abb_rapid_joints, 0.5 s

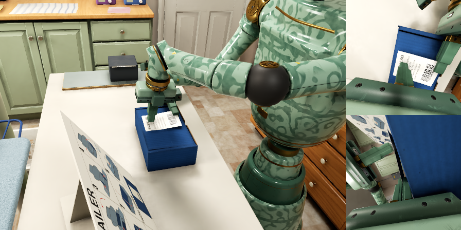R joints 25 16 -18 92 124 -84 46, 469 -32 88, 5 99 -9, -9 -9 -99, 0. L joints 96 7 -96 70 115 -90 -2, 555 -16 97, 10 -11 -99, -99 5 -10, 0. Torso joints 325. Base. Camera 744 678 606, -29 -77 -57, -95 31 6
T_ROB_R: MoveAbsJ [25.0,16.2,-18.1,92.3,124.4,-83.8,45.9], vmax, fine, tool0;
T_ROB_R: g_MoveTo 0.3;
T_ROB_L: MoveAbsJ [96.3,6.7,-96.2,70.0,115.4,-90.3,-2.5], vmax, fine, tool0;
T_ROB_L: g_MoveTo 0.0;
Set_torso [325.1];
Set_base [0.0,0.0,0.0];

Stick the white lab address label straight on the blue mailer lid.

T_ROB_R: MoveAbsJ [25.3,16.4,-18.4,92.0,124.1,-83.8,46.6], vmax, fine, tool0;
T_ROB_R: g_MoveTo 0.0;
T_ROB_L: MoveAbsJ [94.5,6.4,-96.5,69.3,113.5,-88.8,-3.2], vmax, fine, tool0;
Set_base [0.0,-0.1,0.0];
